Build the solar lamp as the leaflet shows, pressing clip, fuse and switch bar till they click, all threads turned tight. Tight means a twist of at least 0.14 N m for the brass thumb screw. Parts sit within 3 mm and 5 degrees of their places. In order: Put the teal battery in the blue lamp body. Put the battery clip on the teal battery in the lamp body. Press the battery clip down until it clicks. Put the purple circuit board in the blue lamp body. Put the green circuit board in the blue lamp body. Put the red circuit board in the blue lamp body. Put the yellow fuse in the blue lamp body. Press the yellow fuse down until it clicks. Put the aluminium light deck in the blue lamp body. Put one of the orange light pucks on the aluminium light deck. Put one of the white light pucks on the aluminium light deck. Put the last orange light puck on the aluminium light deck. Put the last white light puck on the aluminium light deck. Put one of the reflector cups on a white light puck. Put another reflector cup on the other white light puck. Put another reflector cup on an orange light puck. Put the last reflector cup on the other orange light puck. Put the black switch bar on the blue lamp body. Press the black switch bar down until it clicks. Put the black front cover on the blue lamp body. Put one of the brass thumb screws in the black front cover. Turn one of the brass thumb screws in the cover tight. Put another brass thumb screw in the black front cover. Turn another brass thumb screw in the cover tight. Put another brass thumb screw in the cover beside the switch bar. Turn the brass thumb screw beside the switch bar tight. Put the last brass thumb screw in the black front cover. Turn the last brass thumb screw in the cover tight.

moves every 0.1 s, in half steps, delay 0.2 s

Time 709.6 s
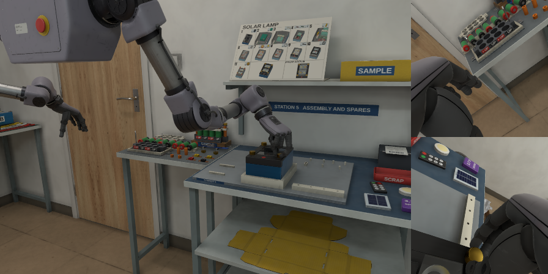C514 R565582514500600500556500417014t514532624i522562626m505560625r488543556l472540551e493535480 L358569577500600500451500413096t515512623i526395624m505394625r484394622l460398603e282500509

R500500500500478500500t501499500i500501500
R498502499500430500500t500498500i500502500m500501500
R498502499500402500500t500494500i500505500m500505499r500499502l500500501
R498500499500394500500t500495500i500504500m500507499r500499505l500499504
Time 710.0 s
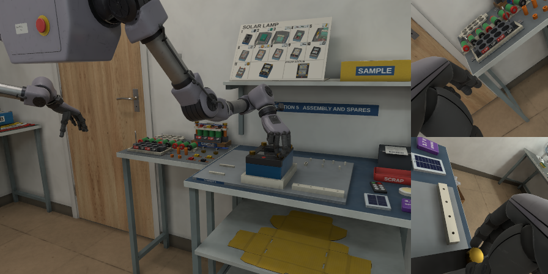C514 R566581514500600500546500411018t514530624i522564626m505563626r488543556l472539551e493535479 L358569577500600500451500413096t515512623i526395624m505394625r484394622l460398603e282500509

R500498500500392500500t501497500r500497507l501498505
R498500499500392500500m500502500r500498507l501498506
R499500497503392499500m500499500r500499505l500499505
R499500497503394499500r500500503
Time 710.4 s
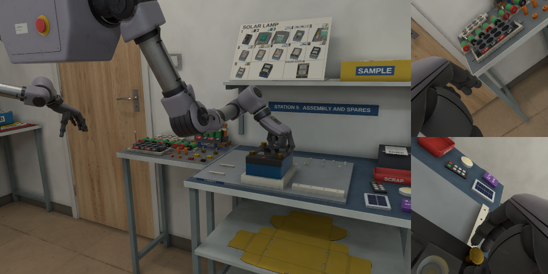C514 R565581514500600499594500466028t515526624i522568626m505569625r489541561l473538555e487541459 L358569577500600500451500413096t515512623i526395624m505394625r484394622l460398603e282499509

R501500498502392501500i500499499r500500502
R501500498502392501500
R501498498502392501500
R501500498502394501500
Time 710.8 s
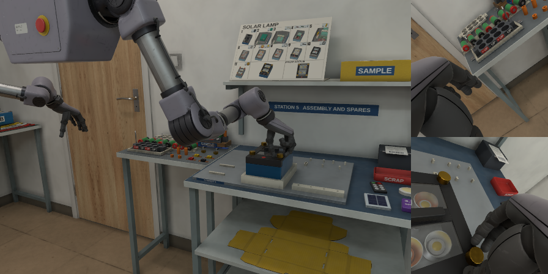C514 R565582514500600499591500541027t515526624i522568625m505568625r489540566l473537559e494536436 L358569577500600500451500413096t515512623i526395624m505394625r484394622l460398603e282499509

R503500499501396503500
R503498499501398503500
R505498498501394503500
R505498498501396503500
